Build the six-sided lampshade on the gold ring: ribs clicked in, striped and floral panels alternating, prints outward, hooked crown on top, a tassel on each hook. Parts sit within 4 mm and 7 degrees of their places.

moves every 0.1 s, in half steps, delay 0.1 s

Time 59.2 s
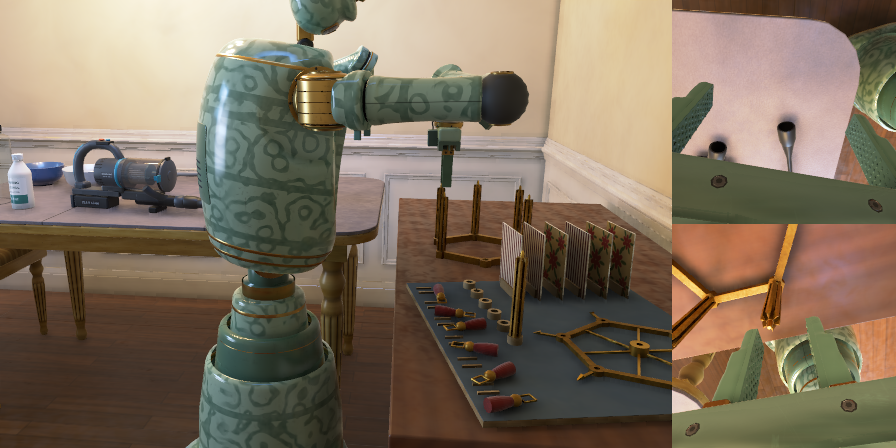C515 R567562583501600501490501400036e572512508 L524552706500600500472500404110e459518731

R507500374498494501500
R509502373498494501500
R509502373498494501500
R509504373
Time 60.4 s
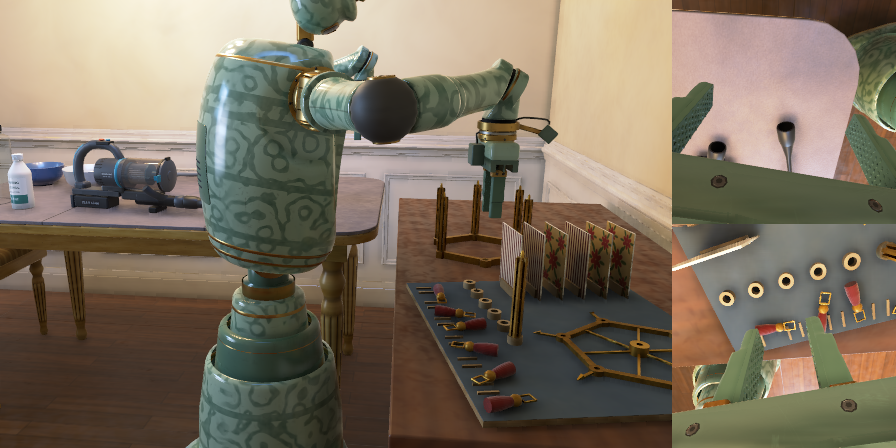C515 R573562504500600502503502400036e513513459 L524552705500600500472500404110e459518731

R507502377497496500500
R508502387497494500500e468504496
R506504410e476508497
R503508436497498500500
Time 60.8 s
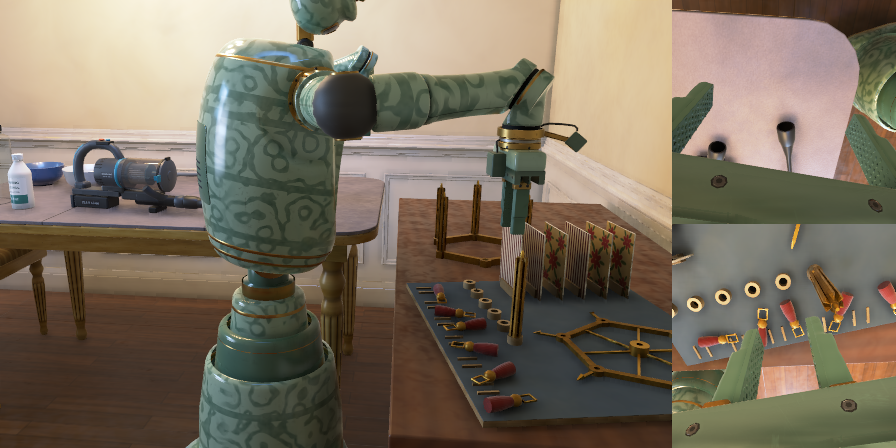C515 R575562480500600501507501400036e505513458 L524552705500600500472500404110e459518731

R500508463
hold
hold
hold
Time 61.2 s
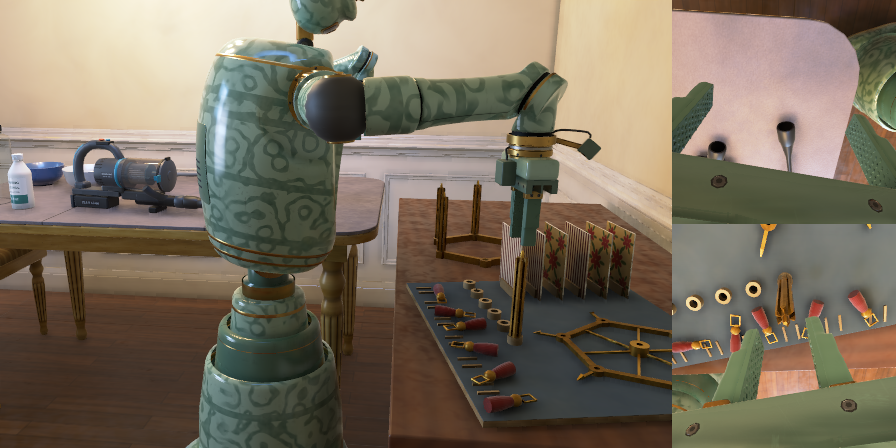C515 R575564473500600500508500400036e504513458 L524552705500600500472500404110e459518731

R500516497
R500536497
R500552497
R499560498
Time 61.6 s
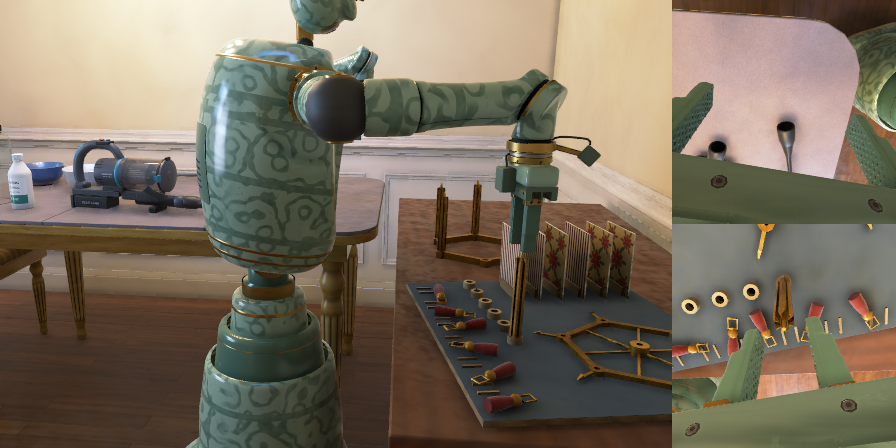C515 R575569473500600500507500400036e504514458 L524552705500600500472500404110e459518731

R500554500
R500540500
R498520501
R498506501
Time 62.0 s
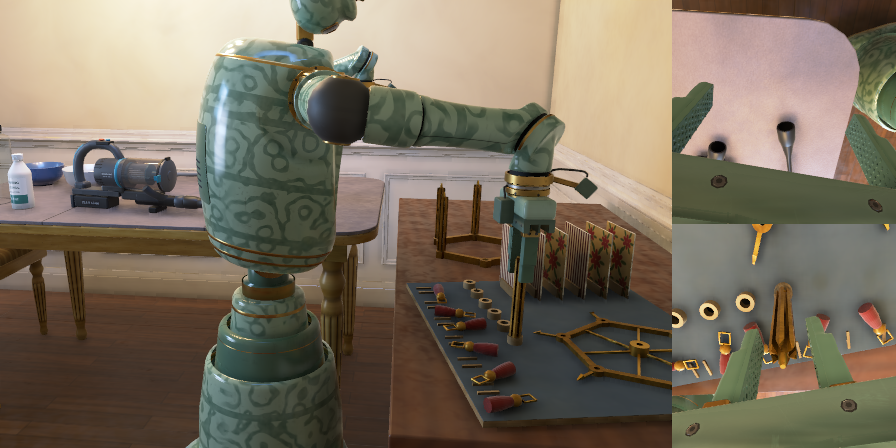C515 R575580473500600500507500400036e505514458 L524552705500600500472500404110e459518731

hold
hold
R500498500500498500464
hold
